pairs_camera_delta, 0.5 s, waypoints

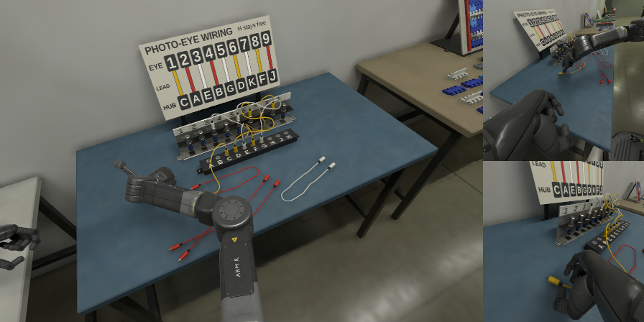R -307 84 947, -33 41 85, 58 -62 52, 13, tips 17 27 107, 18 67 108, 7 44 74, -10 40 66, -21 39 60. L -549 246 663, 49 71 51, -39 70 -60, 8, tips 17 -30 106, 18 -64 108, 6 -43 74, -10 -40 66, -21 -40 59. Base. Camera 785, -6 -67 -74

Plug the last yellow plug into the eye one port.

R: position x=-1 y=+10 z=+16 rotation rx=+0.7 ry=+2.7 rz=+2.9 grip=+1 thumb thumb_x=+0 thumb_y=-1 thumb_z=+0 index index_x=+0 index_y=+0 index_z=+1 middle middle_x=+0 middle_y=+0 middle_z=-1 ring ring_x=+0 ring_y=+0 ring_z=+0 little little_x=-1 little_y=+0 little_z=+0 | L: position x=+1 y=+0 z=+0 rotation rx=+0.3 ry=+0.0 rz=+0.2 grip=+1 thumb thumb_x=-1 thumb_y=+1 thumb_z=+1 index index_x=+0 index_y=-1 index_z=+0 middle middle_x=+0 middle_y=+0 middle_z=+0 ring ring_x=+0 ring_y=-1 ring_z=-1 little little_x=+0 little_y=+0 little_z=+0
